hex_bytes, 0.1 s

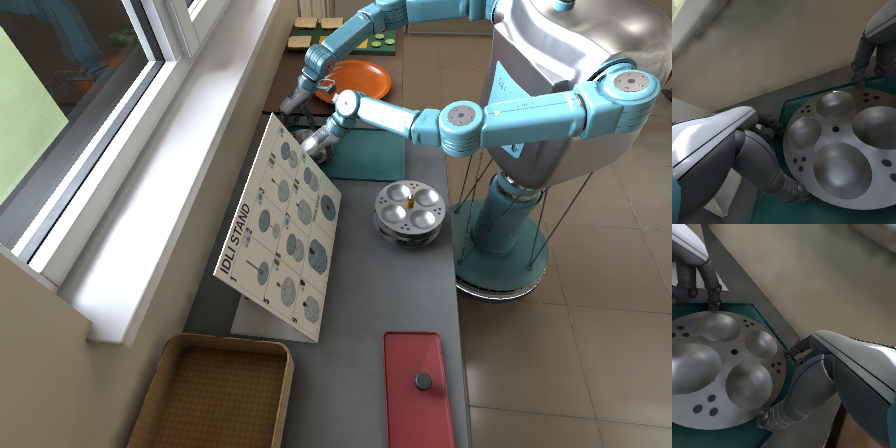R -150 792 962, 5 99 -15, -94 -1 -33, 51, tips 14 -2 123, 20 93 125, 6 34 76. L -89 791 819, -8 99 14, 88 0 48, 48, tips 12 -1 125, 23 -94 125, 5 -34 76. Base. Camera 810, -3 80 60, 100 3 0

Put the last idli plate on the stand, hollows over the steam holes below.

80E8007C380080080078D80080080080080080080080080080B7F67C180080080082C800800800800800800800800800800800800
